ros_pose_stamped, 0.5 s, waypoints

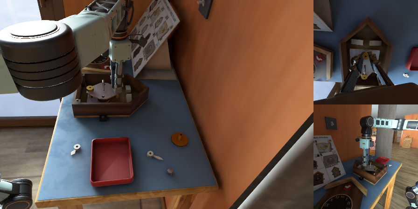R 544 232 71, 0 0 -100, 15 -99 0, 22. Camera 426 -377 540, 32 68 -66, 94 -32 13
pose: {position: {x: 0.5440, y: 0.2322, z: 0.0710}, orientation: {x: 0.997, y: 0.076, z: -0.001, w: 0.002}}
gripper: {position: 0.0222}

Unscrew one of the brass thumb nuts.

pose: {position: {x: 0.5445, y: 0.2329, z: 0.0707}, orientation: {x: 0.997, y: -0.074, z: -0.001, w: 0.002}}
gripper: {position: 0.0344}
